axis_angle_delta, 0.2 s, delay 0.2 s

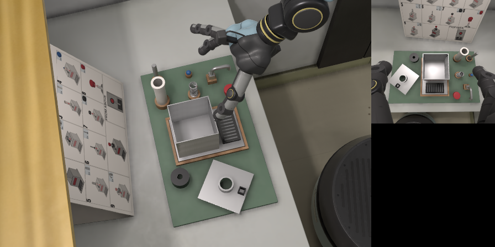R 709 11 350, 62 16 -77, 24 -97 -1, 148, tips 0 -87 176, 30 124 157, 0 84 179, -30 124 157. Camera 670 555 1307, 9 -41 -91, -100 -6 -7

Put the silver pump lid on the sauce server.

position: -1.2 4.5 -5.1; rotation: -0.03 -0.42 -0.91 8.3; gripper: 11.9; thumb: 0.0 1.3 -0.1; index: 0.0 0.0 0.0; middle: 0.0 -1.8 -0.1; ring: 0.0 -0.1 0.0
